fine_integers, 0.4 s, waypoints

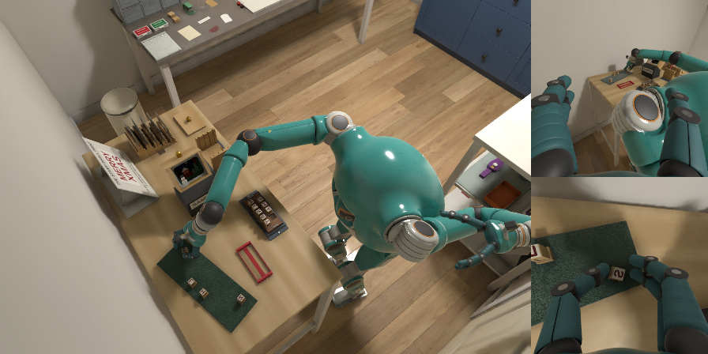R 730 -43 48, 57 -3 -82, 27 -94 22, 28, tips 0 -23 145, 12 22 146, -12 22 147. L 0 302 311, 94 -32 -9, -32 -95 -2, 126, tips 0 75 145, 12 -74 147, -12 -74 147. Base. Camera 579 531 1245, -15 -53 -84, -94 33 -3
73009,-4262,4845,28302,4936,8852,2770,0,-2282,14531,1151,2161,14633,-1152,2236,14703,-22,30208,31076,21454,-3666,19692,12610,0,7512,14545,1152,-7408,14653,-1152,-7408,14653,0,0,0

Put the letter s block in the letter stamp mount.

73018,-4239,4255,28306,4939,8861,2739,0,-2287,14529,1152,2126,14626,-1151,2276,14701,-28,30216,31076,21452,-3664,19692,12610,0,7516,14543,1152,-7410,14652,-1151,-7410,14652,1,-10,5
